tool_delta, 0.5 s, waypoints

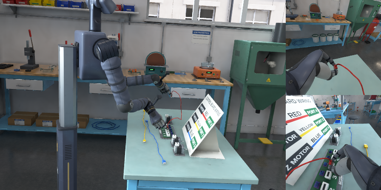R 192 637 1706, 68 74 0, 0 -1 -100, 6, tips 15 31 124, 16 59 125, 7 45 62, -10 43 56, -22 42 51. L 252 513 2131, 66 75 1, 2 -1 -100, 3, tips 15 -34 124, 15 -61 126, 7 -45 63, -11 -43 56, -22 -42 51. Base. Camera 679, 1 24 97, 100 -6 0

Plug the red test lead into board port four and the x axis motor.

R499500479500500500503t500498499i499503500m500500502r500500503l500499501 L496530504500500500497t501490497i501510497m500500500r501500500l501501500 B500500501
